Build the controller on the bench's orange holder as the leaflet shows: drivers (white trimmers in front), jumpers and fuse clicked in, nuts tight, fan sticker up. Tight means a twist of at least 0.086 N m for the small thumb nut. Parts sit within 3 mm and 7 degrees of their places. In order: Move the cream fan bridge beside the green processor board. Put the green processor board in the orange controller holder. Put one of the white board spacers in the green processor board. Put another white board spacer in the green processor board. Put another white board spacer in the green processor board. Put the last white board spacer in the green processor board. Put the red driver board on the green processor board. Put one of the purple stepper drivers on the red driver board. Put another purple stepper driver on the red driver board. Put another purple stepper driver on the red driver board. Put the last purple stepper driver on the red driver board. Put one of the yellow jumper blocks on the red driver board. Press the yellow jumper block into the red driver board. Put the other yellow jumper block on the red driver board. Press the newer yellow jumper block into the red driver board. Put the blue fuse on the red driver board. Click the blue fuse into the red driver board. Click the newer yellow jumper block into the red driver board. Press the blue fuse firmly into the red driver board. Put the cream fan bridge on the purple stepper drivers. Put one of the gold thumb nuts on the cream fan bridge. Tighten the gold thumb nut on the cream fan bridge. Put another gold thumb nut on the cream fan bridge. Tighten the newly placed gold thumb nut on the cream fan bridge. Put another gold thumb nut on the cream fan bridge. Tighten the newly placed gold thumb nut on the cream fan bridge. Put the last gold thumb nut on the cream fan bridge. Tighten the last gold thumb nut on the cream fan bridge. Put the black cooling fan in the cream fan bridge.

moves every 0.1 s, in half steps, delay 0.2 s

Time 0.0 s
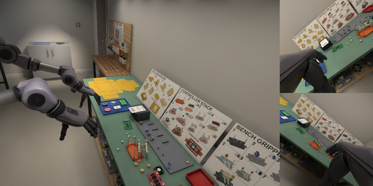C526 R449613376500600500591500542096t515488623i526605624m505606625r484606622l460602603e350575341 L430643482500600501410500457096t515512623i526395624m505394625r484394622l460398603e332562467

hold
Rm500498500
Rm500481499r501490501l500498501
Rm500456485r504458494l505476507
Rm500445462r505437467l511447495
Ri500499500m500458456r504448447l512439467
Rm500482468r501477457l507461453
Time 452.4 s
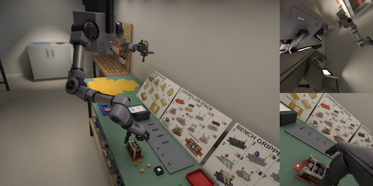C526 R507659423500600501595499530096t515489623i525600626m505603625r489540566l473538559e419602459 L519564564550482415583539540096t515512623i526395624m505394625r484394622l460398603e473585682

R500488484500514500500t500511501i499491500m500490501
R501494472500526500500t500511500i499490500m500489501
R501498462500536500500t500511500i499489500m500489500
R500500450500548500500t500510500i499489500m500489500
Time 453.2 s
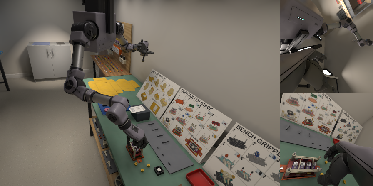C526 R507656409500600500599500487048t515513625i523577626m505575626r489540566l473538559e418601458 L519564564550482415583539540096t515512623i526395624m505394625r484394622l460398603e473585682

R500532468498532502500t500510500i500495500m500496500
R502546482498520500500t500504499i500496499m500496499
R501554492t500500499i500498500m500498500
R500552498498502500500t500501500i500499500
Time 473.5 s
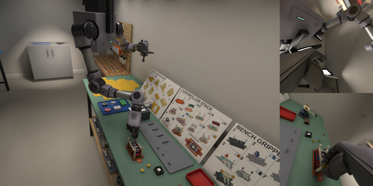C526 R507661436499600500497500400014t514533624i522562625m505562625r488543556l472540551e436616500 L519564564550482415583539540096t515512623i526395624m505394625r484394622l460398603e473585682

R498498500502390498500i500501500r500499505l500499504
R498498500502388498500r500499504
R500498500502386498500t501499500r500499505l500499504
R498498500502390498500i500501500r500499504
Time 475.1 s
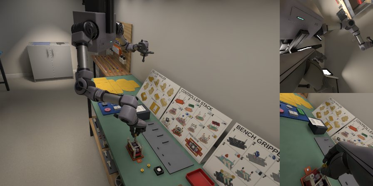C526 R506660436500600500557500582011t515533625i522561625m505557626r489540566l473538560e431602462 L519564564550482415583539540096t515512623i526395624m505394625r484394622l460398603e473585682

R500500500500586500500t501510497m500496498r500500497
R500500502500604500500t501511497i500495499r500500497l500500498
R500500502500610500500t501512496i499494498m500494497l500500498
R502500502500610498500t502513495i499493497m500493497r500500497l500500498
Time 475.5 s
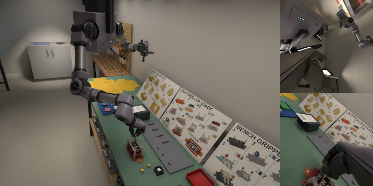C526 R506661436499600500581501559008t515535624i521559625m505557625r489540563l473538557e421604463 L519564564550482415583539540096t515512623i526395624m505394625r484394622l460398603e473585682

R502500502498610498500t502515495i499492497r500501497l500500498
R502500502498610498500l500501498
R502500502498612500500t502515495m500493497r500501497l500501498
R502500500498612500500r500501498l500501498
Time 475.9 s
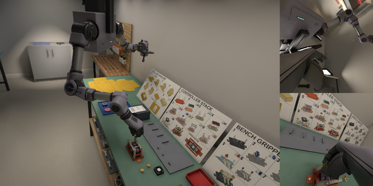C526 R506661436499600501598501481007t515536624i521558625m505557625r489541559l473538554e411612476 L519564564550482415583539540096t515512623i526395624m505394625r484394622l460398603e473585682

R504500500496610502500
R502500500496612502500
R502500500498612502500r500501499l500501499
R502500498498610502500
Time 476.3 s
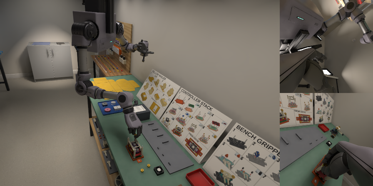C526 R506661437500600501553501415007t515536624i521558625m505557625r488542557l473539552e421617495 L519564564550482415583539540096t515512623i526395624m505394625r484394622l460398603e473585682

R502500498498610502500t501511496i499494498m500495497
R502500498498610502500t500504499i500498500m500498500
R500498498500604504500t500501500i500501500m500501500r500499501l500499501
R500498500500562504500t501500500
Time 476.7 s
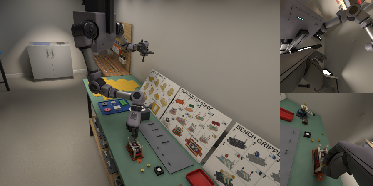C526 R507661436501600500473501404007t515536624i521558625m505557625r488543556l472540551e441615500 L519564564550482415583539540096t515512623i526395624m505394625r484394622l460398603e472585682

R500500500500512504500i500502500m500501500
R498502502500458502500t501500500i500502500m500501500
R500500502500418500500t500498499i500504500m500503500
R498500502500398500500t500498499i500502500
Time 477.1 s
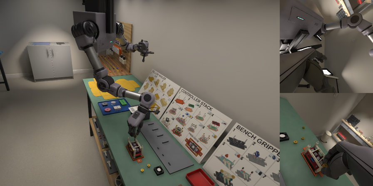C526 R507661436500600500433500426010t515533625i522559625m505559625r488542557l473539552e453610496 L519564564550482415583539540096t515512623i526395624m505394625r484394622l460398603e473585682

R498500500500390500500m500503499
R500500500500388500500t500499500m500502500r500499502l500500502
R498500500500388500500r500499505l500499504
R498498500500390498500i500501500r500498506l500499505
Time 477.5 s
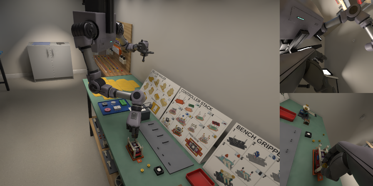C526 R507661436500600500496500400015t515532624i522562625m505561625r488542557l473539552e436616500 L519564564550482415583539540096t515512623i526395624m505394625r484394622l460398603e473585682

R498498500502388498500r500499506l500499505
R498500500502390498500r500500504
R500500500502388498500r500500503l500500502
R500498498502390500500
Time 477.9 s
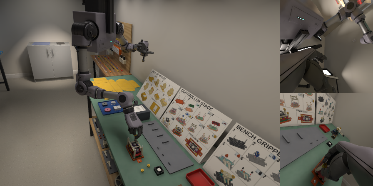C526 R506661437499600500571501430017t515531624i522563625m505563625r489540563l473538557e417617491 L519564564550482415583539540096t515512623i526395624m505394625r484394622l460398603e473585682

R500498498502392500500
R500498498504390500500
R498498498504388500500i500499500m500499500
R500496496504388500500t500503500i500496500m500495500
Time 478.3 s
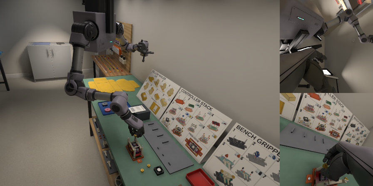C526 R506661437499600499600501504017t515531624i522563625m505563625r489540566l473538559e411610472 L519564564550482415583539540096t515512623i526395624m505394625r484394622l460398603e473585682

R502496498504398500500
R502496502504436500500i500495500m500495500
R500498502502488502500t500503501i500501500m500495500
R498500500500542502500t500499500i500501500m500495500
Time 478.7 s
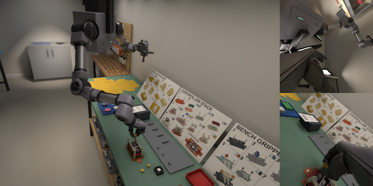C526 R506661436500600499566501575012t515533624i522561625m505560625r489540566l473538559e427603462 L519564564550482415583539540096t515512623i526395624m505394625r484394622l460398603e473585682

R498502500500582502500t500502499i500498499m500499499
R498502502500604500500t501509497i499493499m500497498r500500498l500500499
R498502502500612500500t502515495i499490497m500493496r500500497l500500497
R500500502500612498500t502516495m500491496
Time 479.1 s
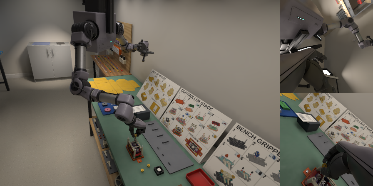C526 R506661436499600499581501559011t515533624i522560625m505557626r489540566l473538559e421604463 L519564564550482415583539540096t515512623i526395624m505394625r484394622l460398603e473585682

R500500502500612498500i499491497m500490496r500500497
R500500502500612498500t503516495r500500497l500500498
R502500502498614498500l500500498
R502500502498612500500i499491497r500500497l500500498
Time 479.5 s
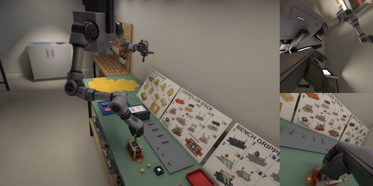C526 R506661436499600501598501482008t514535624i521558625m505557625r489540563l473538556e411611476 L519564564550482415583539540096t515512623i526395624m505394625r484394622l460398603e473585682

R502500502498610502500m500493496l500501498
R504500501498614502500i499490496r500501497l500501498
R504500500498612502500
R502500500498612502500l500501498
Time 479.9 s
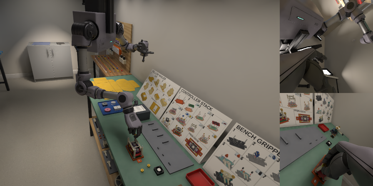C526 R506661436500600501553501415007t514535624i521558626m505555625r489540559l473538554e421617495 L519564564550482415583539540096t515512623i526395624m505394625r484394622l460398603e473585682

R502500500498612502500t502512496i499493498m500495498r500501499
R502500500498612502500t501504499i500498500m500498500r500500501l500500501
R502498500498606502500t500499500i500501500m500501500
R500498500500562502500i500501500r500499501
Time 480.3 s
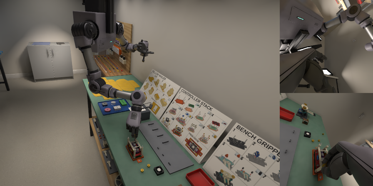C526 R507661436500600501474501404007t515535624i521557625m505556625r488541557l472539552e441615500 L519564564550482415583539540096t515512623i526395624m505394625r484394622l460398603e473585682

R500500500500512502500i500502500m500500499
R500502502500458502500t500499500m500500499
R500500502500418500500t500497500i500504500m500503500
R500500502500398500500i500503500
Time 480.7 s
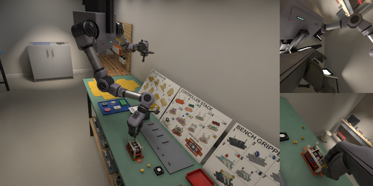C526 R507661436500600500433500426010t514533624i521559625m505558625r488541558l473539553e453610496 L519564564550482415583539540096t515512623i526395624m505394625r484394622l460398603e473585682

R500500500500392500500t500498500m500502500
R498500500500392500500t500501500m500502500r500500502l500499501
R498500500500390498500t501501500m500502500r500500505l500499503
R498500500502390498500r500499506l500499504
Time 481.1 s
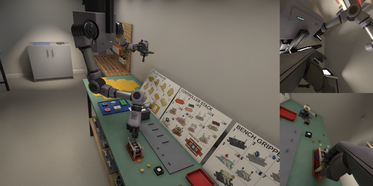C526 R507661436499600500497500400016t514530624i522562625m505561625r488540558l473539553e436616500 L519564564550482415583539540096t515512623i526395624m505394625r484394622l460398603e473585682

R498498500502388498500r500500505l500499504
R498498500502388498500r500500503l500500503
R498500500502390498500r500500502l500500502
R500500498502390500500
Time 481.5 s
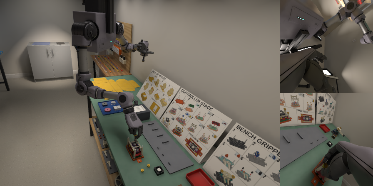C526 R507661437499600499571500430016t515531624i522562625m505562625r489540564l473538557e417617491 L519564564550482415583539540096t515512623i526395624m505394625r484394622l460398603e473585682

R500498498504390500500r500500501
R500498498504388500500
R498498496504390500500t500501500i500498500m500498500
R500498498504390501500t500504500i499495500m500495500
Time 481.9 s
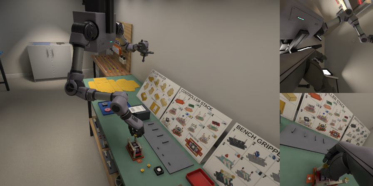C526 R506661437499600498600501505016t515531624i522562625m505563625r489540566l473538559e411609472 L519564564550482415583539540096t515512623i526395624m505394625r484394622l460398603e473585682

R502496498504398501500i499494500m500495500
R502496500504436500500t500504500i499494500m500495500
Rt500499500i500499499m500495500
R498498500502496502500m500495500
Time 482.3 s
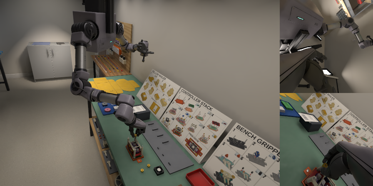C526 R506661436500600499566501575011t515533624i522560626m505559625r489540566l473538559e427603462 L519564564550482415583539540096t515512623i526395624m505394625r484394622l460398603e473585682

Rt500506498i500495498m500498498
R498500500500508502500t501512497i499492498m500497497r500500497l500500498
R498502500500546502500t501515496i499491498m500496497
R498500500500588502500t501513496m500495497r500500497l500500497
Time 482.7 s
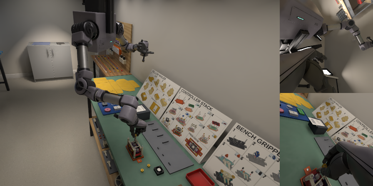C526 R506661436501600500557500582010t515532624i521558625m505556626r489540566l473538559e431602462 L519564564550482415583539540096t515512623i526395624m505394625r484394622l460398603e473585682

R498500500500606500500t502513496m500494498r500500497
R500502502500612498500t502514496i499490497m500493497r500500497l500500498
R500502502500610498500t503515495i499489496m500491496r500500497l500500498
R500500502498612498500t503517494r500501497l500500498
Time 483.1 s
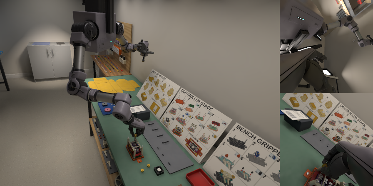C526 R506661436499600500591501541007t514535624i521557626m505557625r489540562l473538556e416606465 L519564564550482415583539540096t515512623i526395624m505394625r484394622l460398603e473585682

R500502502498612500500l500501498
R500502502498610500500r500501497l500501498
R502500500498610500500
R502502500498612502500
